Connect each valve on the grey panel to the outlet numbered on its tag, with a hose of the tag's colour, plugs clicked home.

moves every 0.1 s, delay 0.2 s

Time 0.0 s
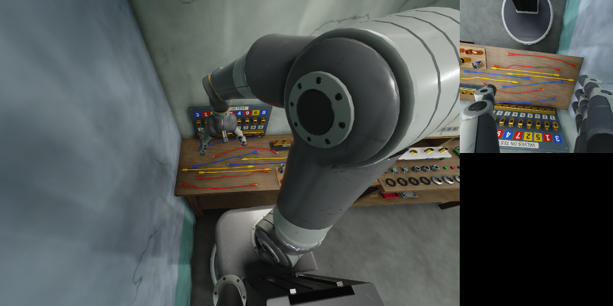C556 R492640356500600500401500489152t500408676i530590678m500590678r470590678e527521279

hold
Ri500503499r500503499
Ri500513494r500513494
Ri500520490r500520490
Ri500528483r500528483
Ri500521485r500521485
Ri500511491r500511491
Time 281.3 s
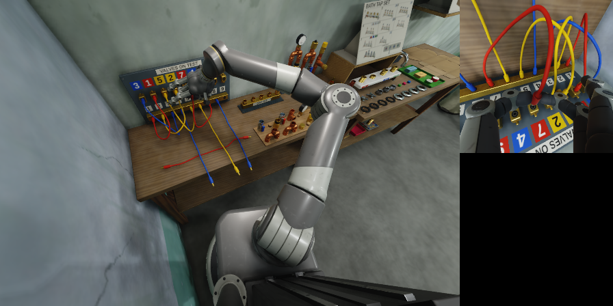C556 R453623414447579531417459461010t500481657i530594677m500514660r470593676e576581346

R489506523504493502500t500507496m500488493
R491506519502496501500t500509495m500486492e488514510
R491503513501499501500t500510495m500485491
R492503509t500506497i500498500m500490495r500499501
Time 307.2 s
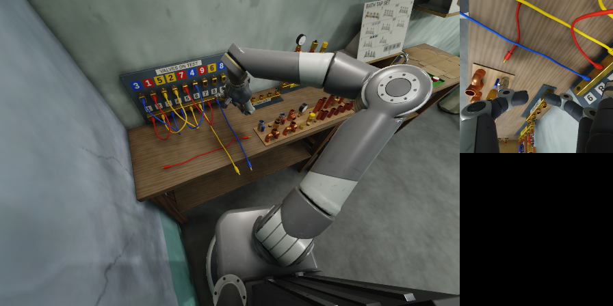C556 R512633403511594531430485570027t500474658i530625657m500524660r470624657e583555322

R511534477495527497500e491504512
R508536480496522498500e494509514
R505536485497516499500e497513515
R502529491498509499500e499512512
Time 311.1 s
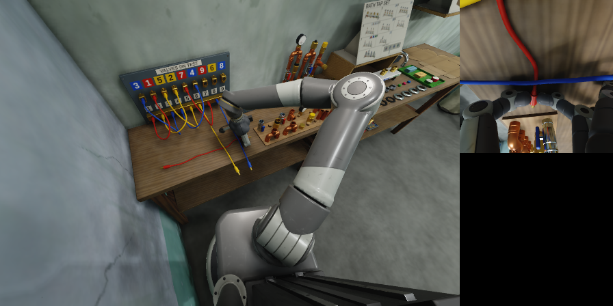C556 R520671390528595512476494597007t500479656i530622659m500510658r470616664e579567336

Ri500490508m500482490r500492505
Rr500492505
Ri500490508r500492505
R501503499i500489508m500482489r500492504
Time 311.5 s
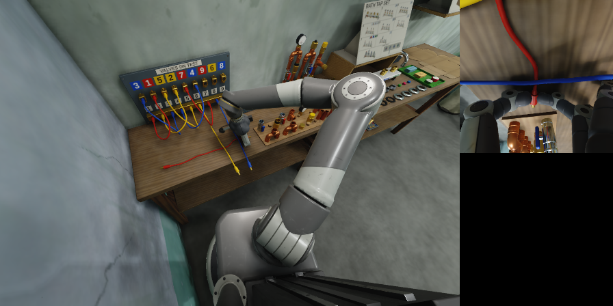C556 R520671390527595513476494597007t500480656i530620661m500510659r470606670e579567336

R501500499
R501495499
R501486498i500492506r500497501
R501479499i500492506
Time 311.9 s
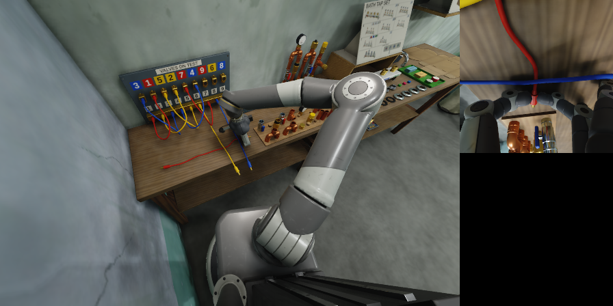C556 R520670390527595513476493597007t500480657i530617663m500510659r470597675e579566335

R500485501t500509495i500492505m500486492r500497501
R500495501t500506497i500494504m500492496r500497501
Ri500497502r500498501
R500499500i500498501
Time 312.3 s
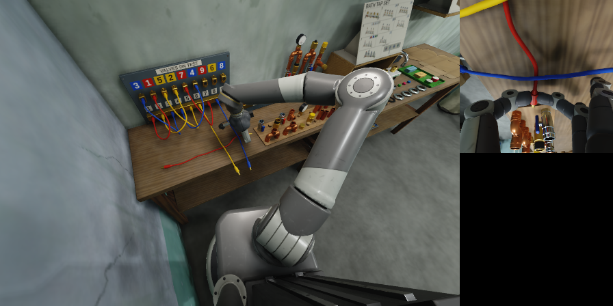C556 R520664390528595512476495597007t500480657i530606671m500510659r470594676e579562333

Ri500499500m500492496r500501500e502503501
hold
Ri500498501
R501493505501499499500i500496502
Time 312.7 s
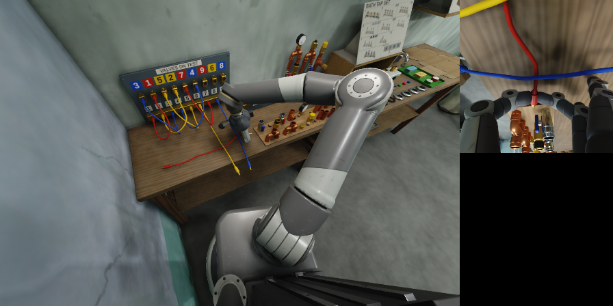C556 R520664390528595512476495597007t500480657i530604673m500511660r470594677e579563333

R502480515502497497500
R504474528503494495500
R505476540505492493500i500497501e483491503
R506478546506490492500i500497501m500491496e483495505
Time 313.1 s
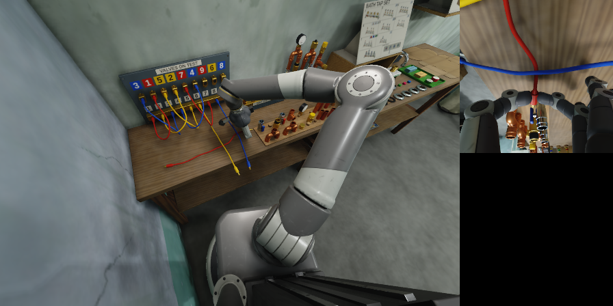C556 R521658395530594515472494596007t500480657i530600674m500511660r470594676e577560332

R507478546507489492500i500497501e484495504
R505472537507488493500t500508496i500497501m500489494e489490498
R502463523506486494500t500509495m500487492e495484488
R500455510505484495500t500510494m500485491e502479478
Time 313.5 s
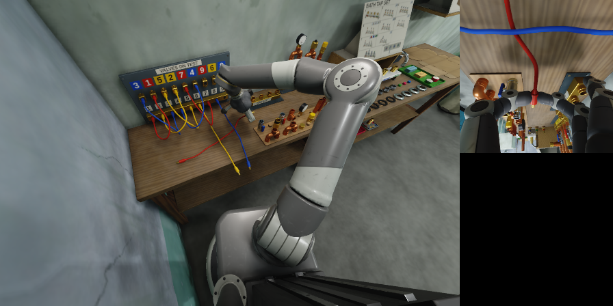C556 R524648414538588528457490590007t500480657i530597675m500511660r470594676e570557334

R499449501504483496500t500511494m500483490e506476471
R498447498503482497500t500512493m500482489e508476468
R498447496503482497500e510479467
R498447496504482497500t500514493m500481489e511482468
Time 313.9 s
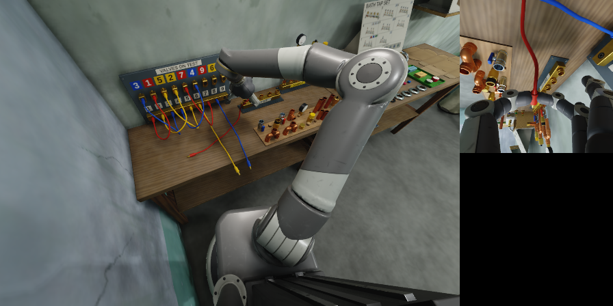C556 R524627419535584543435488575006t500480657i530595676m500510660r470594676e570549325

R498447497504482497500e512486469
R498447497503482497500e513490472
R498447497503482498500e514494475
R498447497504483499500e515497477
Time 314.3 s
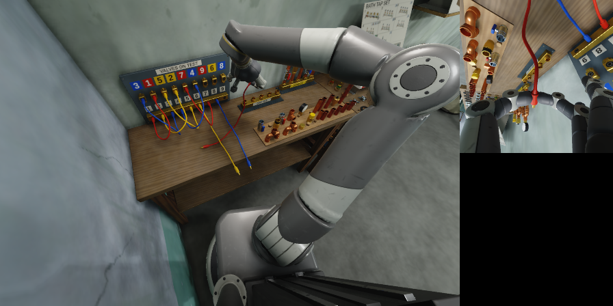C556 R522603418524579556416488553006t500481657i530595676m500511660r470594676e574541311

R499447497504483499500e516501481
R499448495504482498500e517503485
R500450493504482499500e519505487
R503454485503482500500e522508486
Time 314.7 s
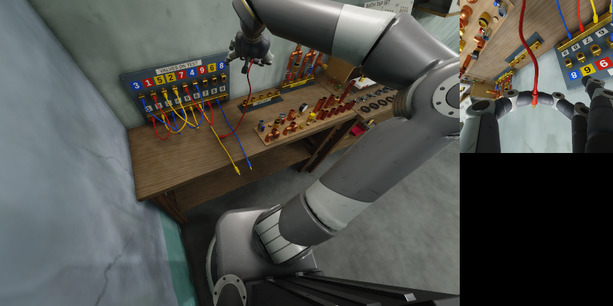C556 R521579416509575565405488527006t500481657i530595676m500511660r470594676e581539301

R507459475502482500500e525512482
R511467466501482500500e529516480
R512478459500482500500
R514490454499481500500
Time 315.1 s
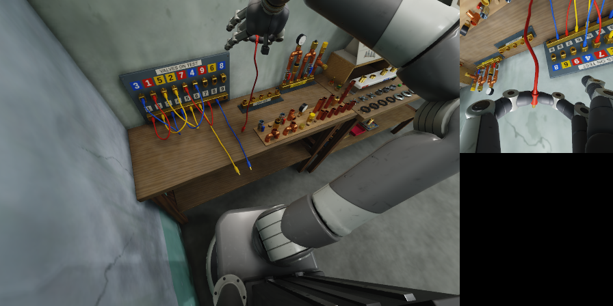C556 R523560407491572568401488499006t500481657i530595676m500511660r470594676e591543294

R515500451499481500500
R514509454499483500500
R511517461498486500500e529533486
R506529474498490500500
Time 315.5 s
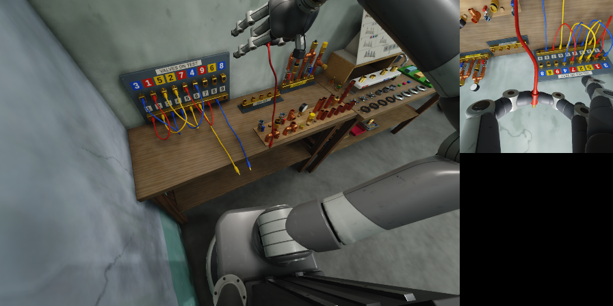C556 R528556387472572564405488471006t500481657i530595676m500511660r470594676e606553283

R502543489498495500500
R499552498498498500500t500512492i500499500m500482490
R498554502t500513492m500481489
R499554503m500480489e513526501
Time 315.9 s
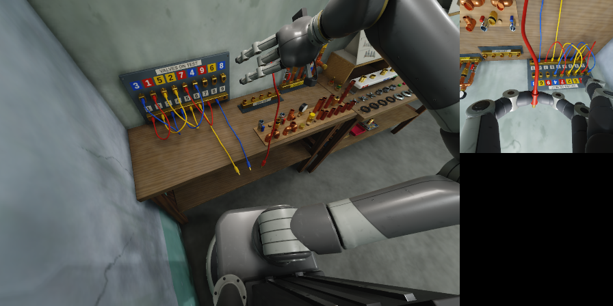C556 R530570377464572559409488459006t500481657i530595676m500511660r470594676e617567278

R499554503e512526501
R498554503e510523500
R498553502499500499500e509522500
R499553502
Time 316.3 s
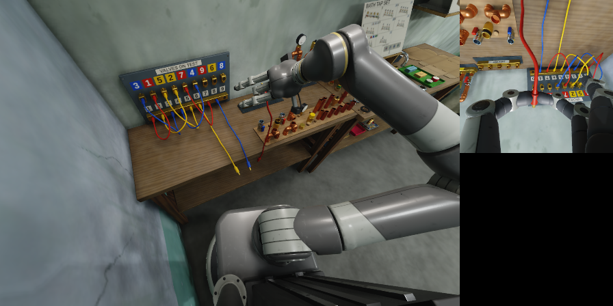C556 R530594379464573558410488459006t500481657i530594676m500511660r470594676e623579277

R499553503499500500500
R498553503
R498552504499500500500e505519504
R495549510497500500500e502516515
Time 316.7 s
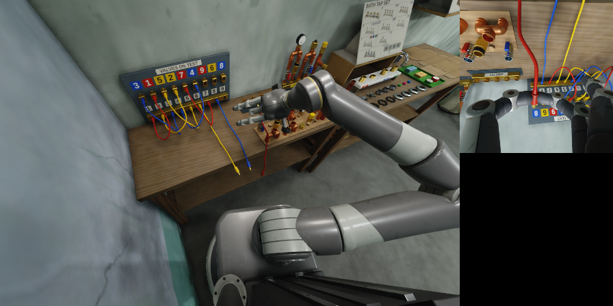C556 R529618380464573558410488459006t500481658i530594676m500511660r470594676e627589277

R491545518494499500500e497509529
R487540527492499499500e492504542
R484535533490499499500
R481527538489498500500
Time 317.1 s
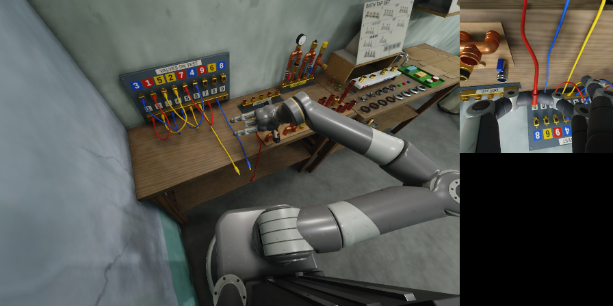C556 R526640386463577552410485459006t500481658i530594676m500511660r470594676e627596284

R479517543490498500500e475499557
R477509546490499499500e470498557
R476505547491499499500e465497555
R476503547490498500500e461497552
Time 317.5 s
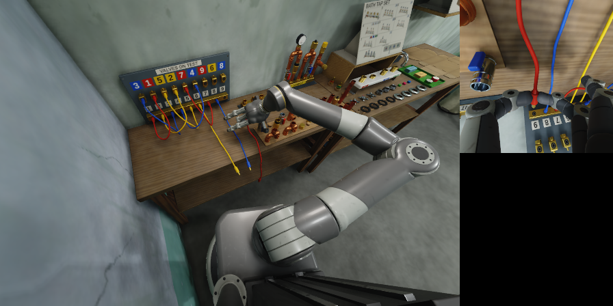C556 R517651403462584538411478460006t500481658i530594676m500511660r470594676e619596308

R477502545489497500500e457497549
R478503543488497500500t500511493i500500501m500484492r500499500e453501547
R479506540489497500500e452504542
R483508534492498500500t500509494i500499501m500488494e459504531
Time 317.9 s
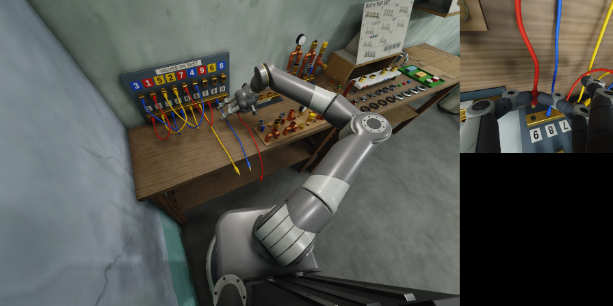C556 R507652423461590521413471460006t500481658i530594676m500511660r470594676e602595332

R490507523t500507495m500491496e474505519
R495505512
R499502505r500501500
R500501502i500501499
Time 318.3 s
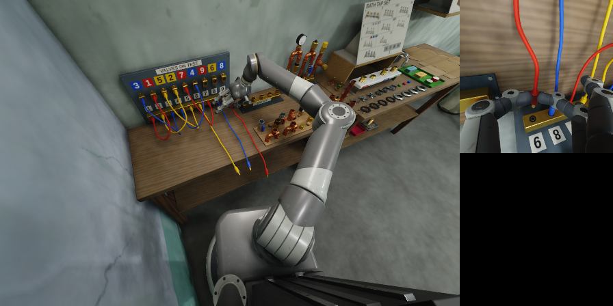C556 R500656436460591510414467461007t500481657i530594677m500511661r470593677e584597347

hold
hold
hold
hold
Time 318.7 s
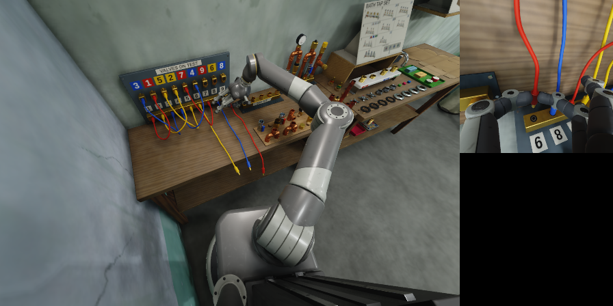C556 R500656437461591511414468461007t500481657i530594676m500511661r470594676e583598347

hold
hold
hold
hold
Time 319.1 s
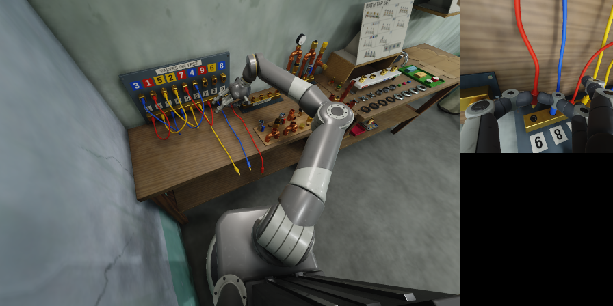C556 R500656437461591512414468461007t500481657i530594676m500511661r470594676e583597347

hold
hold
hold
R496500507499499500500
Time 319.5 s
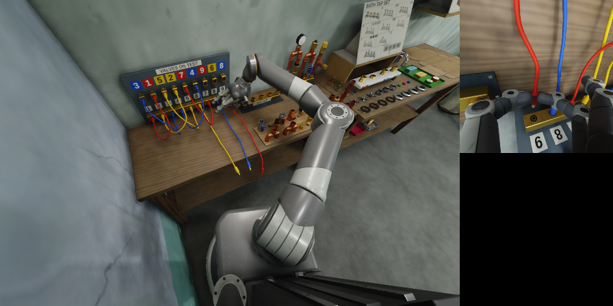C556 R500656437461591512414468461007t500481657i530594676m500511661r470594676e583597347

R492500514498498499500
R490500519498498499500
R490500520498499499500
R492500517
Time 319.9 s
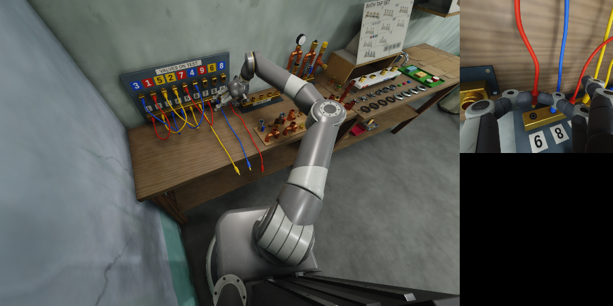C556 R498656440461592509414467460007t500481657i530594676m500511661r470594676e579597350

R493500513
R496499510t500507496
R497500509
R496501508
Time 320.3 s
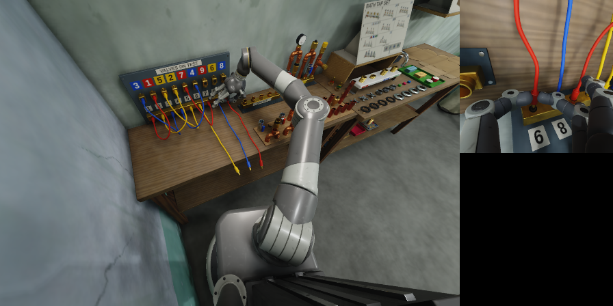C556 R495656448461592507414467460007t500481657i530594676m500511661r470594676e568598355

R497500506
R498500506t500508495m500489494
R498500505t500509495m500487493
R498500503t500510494m500485492
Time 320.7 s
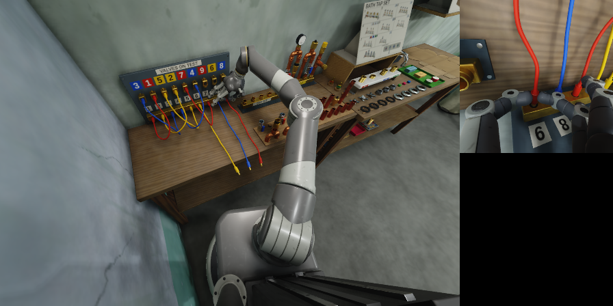C556 R493656451461592507414467460007t500481657i530594676m500511661r470594676e563598357

Rt500511493m500483490
Rt500513492m500482489
Rt500514492m500480488
hold
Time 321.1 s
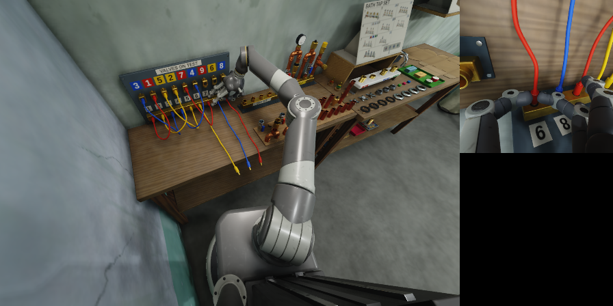C556 R493656451462592507414467460006t500481657i530594676m500511661r470594676e562598357

hold
R498500503502500501500
R497500505503501501500
R496499507504501502500e506508499
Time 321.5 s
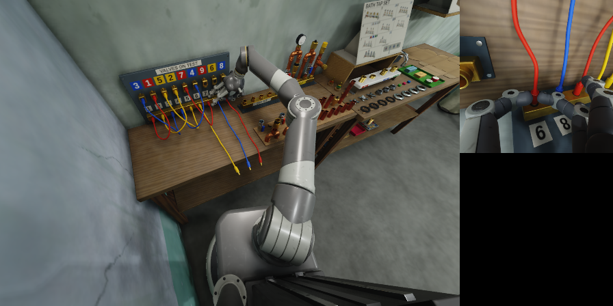C556 R493656451461592508414467460006t500481657i530594676m500511661r470594676e562598357

R495499509506501503500e508508500
R495499509506501502500t500513493m500479486
R496498507504501502500
R496498507
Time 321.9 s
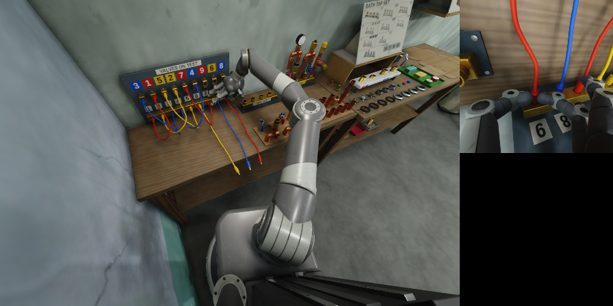C556 R492657453459590514414467460006t500481657i530594676m500511661r470594676e566601356

R497498507
R496498507
hold
Rt500510495m500484490
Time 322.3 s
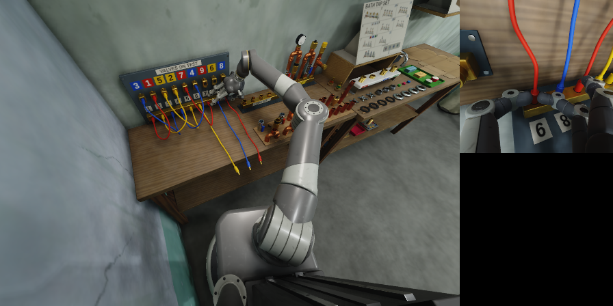C556 R492657453458589516414467461006t500481657i530594676m500511661r470594676e568601356

R498498504t500503498m500494497
R500500500t500499500m500501500
R501502498501501503500t500498500m500502500
R502504497501502505500t500497500m500503500
R503506496501502506500t500496500m500504500
R502506495501502507500t500495500i500514493m500507499r500515492
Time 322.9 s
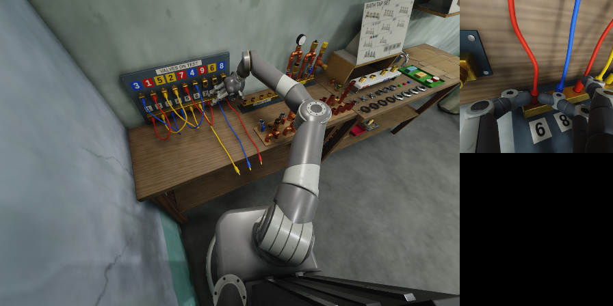C556 R493657452456588518415466461009t500480657i530594676m500512661r470594676e572602354

R502504496t500499500i500517491m500507499r500517491
Rt500502500i500517490m500504499r500517490
Ri500516489m500501500r500516489
Ri500513490m500499500r500513490
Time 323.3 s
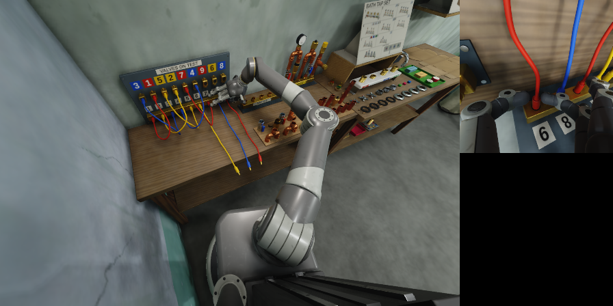C556 R493659451450584520417460462020t500476657i530605671m500519660r470605671e578606351

Rt500505500i500510492m500496500r500510492
Ri500506495m500495500
hold
Rt500503500m500495500
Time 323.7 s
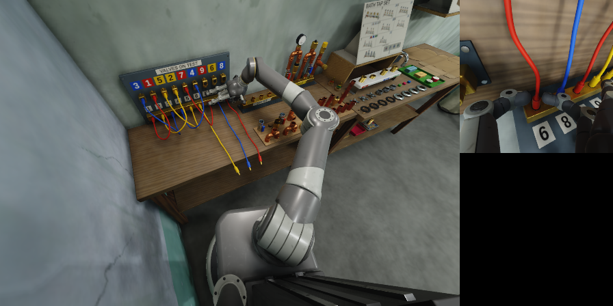C556 R494659450450584520417460462017t500479657i530622659m500519660r470622659e578606352

Rt500500499i500499501m500496498
Rt500505497i500494505m500489494r500496503
Rt500510494i500493506m500482489r500493506
Rt500511494i500492506m500482489r500493506
Rt500512494i500492506m500481489r500492506
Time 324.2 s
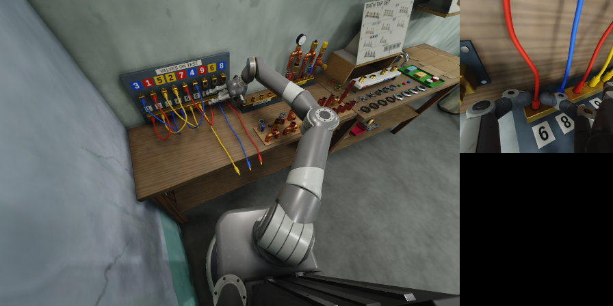C556 R493659450450584520417460462009t500482657i530622659m500515659r470622659e578606351

Ri500492506r500492506
Ri500492505r500492506
R500499502i500492505r500492505
R499499503i500492505r500493505
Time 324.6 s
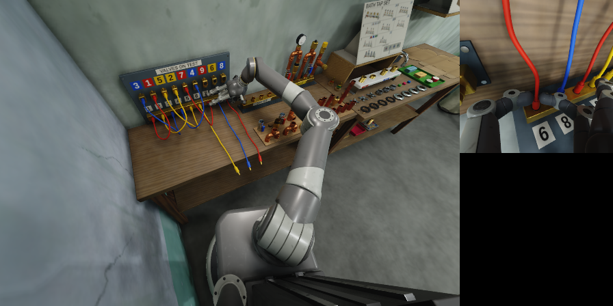C556 R493659450450584520417460462008t500483657i530612667m500514659r470613667e578606352

R498499505i500492505
R497499508i500492505r500496502
R496498511i500493504r500501499
R495498513
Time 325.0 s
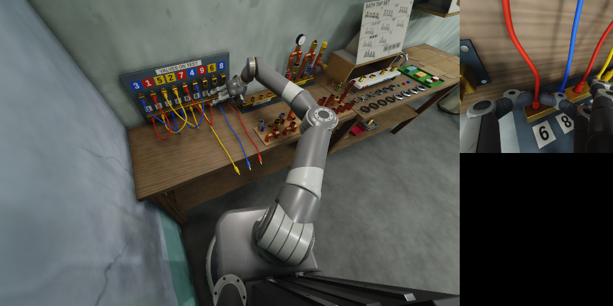C556 R493659451450584520417459462008t500483656i530602673m500515659r470606672e577606352

R494498514i500498501r500498501
R494498514
R494498514
hold
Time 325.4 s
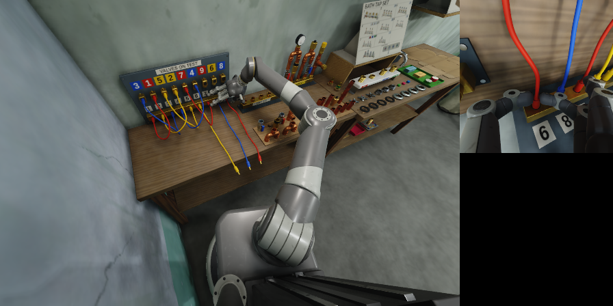C556 R492659452450584520417459463008t500483656i530597676m500514658r470605672e576606354

Ri500499500r500498501
hold
R494497515
R495496515i500498500r500498501
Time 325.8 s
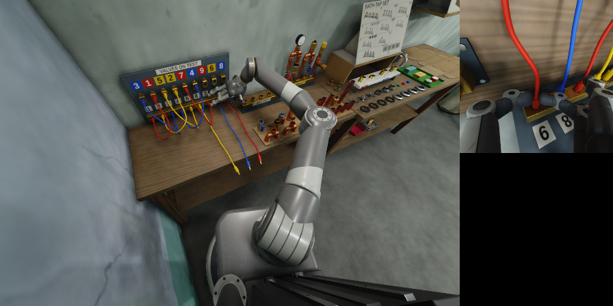C556 R492659452450584521417459463008t500483656i530596676m500514658r470602674e576606353

R496495516
R496495516
R497495516
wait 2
R498497508t500506498m500490496e493500503
R499498502t500500499m500499500e499501501
